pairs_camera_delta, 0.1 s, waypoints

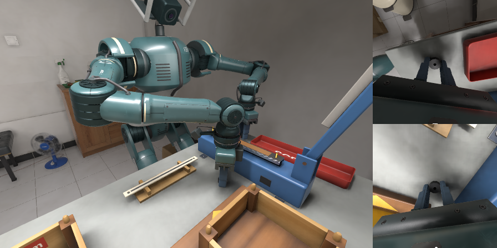R 107 161 503, 2 91 41, 22 -40 89, 26. L 250 47 756, 3 91 41, 23 40 -89, 25. Base. Camera 1149, -2 -91 -40

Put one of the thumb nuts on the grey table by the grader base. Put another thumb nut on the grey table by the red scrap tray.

R: position x=+0 y=+1 z=+1 rotation rx=-0.3 ry=+0.2 rz=+0.4 grip=-13 | L: position x=+0 y=+0 z=+0 rotation rx=-0.4 ry=+0.6 rz=+0.3 grip=-12
